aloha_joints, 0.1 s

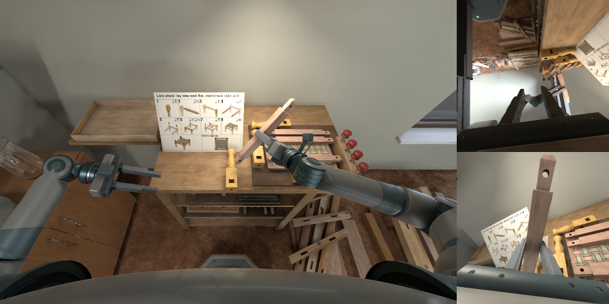R joints 31 48 -66 128 -12 -52 -72, 604 -134 237, 86 37 -36, 8 -78 -62, 36. L joints -8 45 3 113 114 -80 -75, 397 242 239, 1 -94 -34, 100 1 0, 44. Torso joints 915. Base. Head 0 54. Camera 127 0 790, 58 0 -81, 0 -100 0
[-0.134, 0.790, 0.054, 1.973, 1.981, -1.399, -1.305, 0.34, 0.543, 0.839, -1.143, 2.230, -0.210, -0.901, -1.251, 0.28, 0.915, 0.000, 0.000, 0.000, 0.001, 0.949]

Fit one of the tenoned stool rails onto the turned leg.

[-0.135, 0.790, 0.055, 1.973, 1.982, -1.399, -1.306, 0.34, 0.496, 0.601, -1.258, 2.284, -0.554, -1.251, -1.508, 0.00, 0.915, 0.000, 0.000, 0.000, 0.001, 0.948]
